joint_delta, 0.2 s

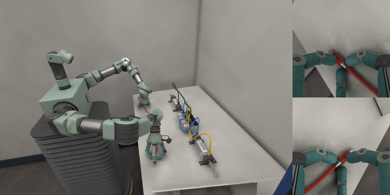R joints 97 32 -117 97 -138 124 6, 476 -308 7, -14 -55 -82, -95 -16 27, 20, tips 0 -17 132, 16 9 132, -15 11 132. L joints 105 25 -130 100 -122 108 16, 470 283 8, -11 56 -82, 93 -23 -28, 20, tips 0 17 132, 16 -9 133, -16 -10 133. Torso joints 287. Base. Camera 419 -860 718, 7 87 -49, 99 -13 -9

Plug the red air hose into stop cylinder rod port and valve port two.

R496497496495501500497493t500503501i496498500m503497501 L495497496496502501495492t500496500i495503500m504503500 B500500500
